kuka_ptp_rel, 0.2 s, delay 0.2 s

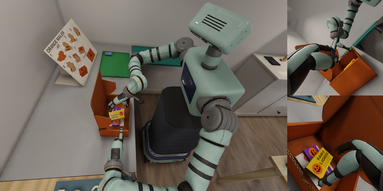R joints 73 24 -59 111 71 -119 113, 474 49 854, 0 0 -100, 97 23 0, 80, tips 13 -7 104, 18 86 105, 3 85 105. L joints 29 51 -3 91 157 -99 -44, 468 239 881, 0 -65 -76, 0 76 -65, 0, tips 27 -66 79, 24 -92 102, 5 -33 53. Torso joints 175. Base. Camera 454 449 1486, -16 -61 -78, -99 7 14

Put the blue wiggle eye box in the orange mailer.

R: PTP_REL {A1 -2.54, A2 6.98, A3 0.66, A4 8.67, A5 2.73, A6 -1.33, A7 2.39}
R: GRIP(76.0)
R: SET_thumb({thumb_x -0.1, thumb_y 4.2, thumb_z 0.4})
R: SET_index({index_x -0.5, index_y 0.1, index_z -0.7})
L: PTP_REL {A1 0.01, A2 0.00, A3 -0.01, A4 -0.11, A5 0.06, A6 -0.08, A7 -0.04}
